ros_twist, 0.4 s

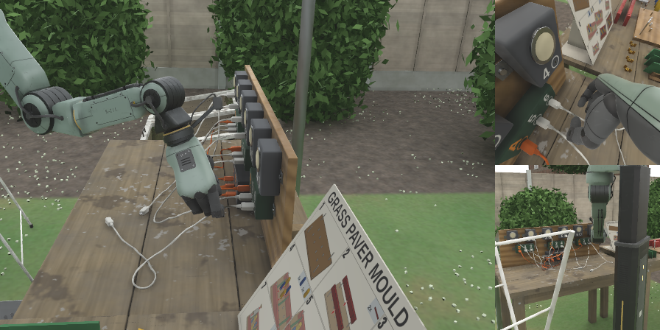R 433 -637 148, 53 12 -84, -42 -82 -38, 14, tips 22 33 129, 23 81 130, 8 52 90, -14 49 79. Base. Camera -85 -1376 613, 58 72 -38, 79 -62 3

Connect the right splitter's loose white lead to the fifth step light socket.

twist: {linear: {x: -0.080, y: 0.078, z: 0.001}, angular: {x: -0.15, y: 0.00, z: 0.68}}
gripper: {position: 0.014}
thumb: {thumb_x: 0.000, thumb_y: 0.000, thumb_z: 0.000}
index: {index_x: 0.000, index_y: 0.000, index_z: 0.000}
middle: {middle_x: 0.000, middle_y: 0.000, middle_z: 0.000}
ring: {ring_x: 0.000, ring_y: 0.000, ring_z: 0.000}
cmd_vel: {linear: {x: 0.000, y: 0.000}, angular: {z: 0.000}}
